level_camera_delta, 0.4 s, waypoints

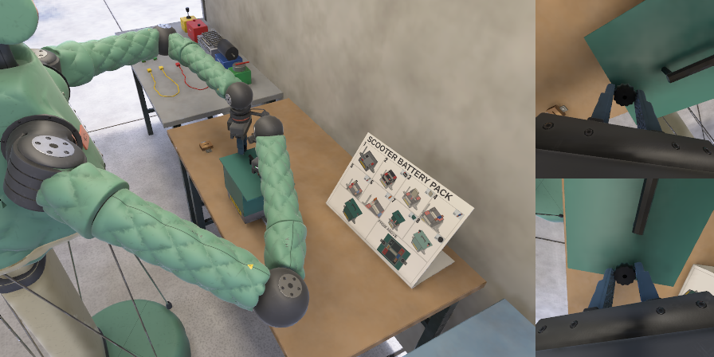R -3 843 938, 0 100 1, 62 0 78, 31. L -97 834 1125, 0 100 0, -22 0 -98, 31. Base. Camera 1018, -1 66 75, 100 1 0

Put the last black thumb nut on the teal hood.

R500500499500500500469 L499511500500500500470 B500500500
